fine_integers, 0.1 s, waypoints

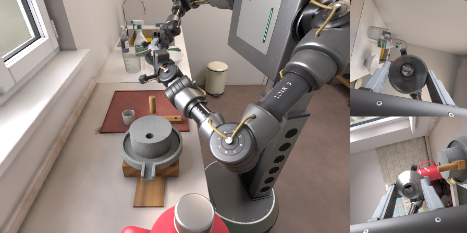R 464 -170 329, 42 91 0, 0 -1 -100, 46. L 470 -125 328, 17 -99 0, 0 0 100, 66. Base. Camera 574 677 659, -19 -76 -62, -97 23 0
46426,-16960,32935,-15491,3325,-3407,4616,47044,-12470,32840,15712,1340,1366,6608,0,0,0

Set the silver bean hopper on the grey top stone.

46238,-18263,32918,-15538,3275,-3406,5616,47124,-11370,32828,15667,1364,1391,5609,0,0,8
